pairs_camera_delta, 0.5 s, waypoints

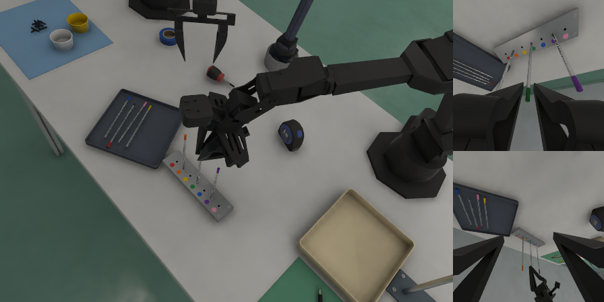R -64 -222 780, -8 90 42, 99 2 15, 66. L -53 7 662, -59 53 62, 28 84 -46, 13. Camera 713, 14 -53 -84

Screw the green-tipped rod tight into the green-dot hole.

R: rotation rx=+0.1 ry=+0.0 rz=+0.0 | L: position x=-5 y=+12 z=+13 rotation rx=+5.4 ry=-25.0 rz=-43.1
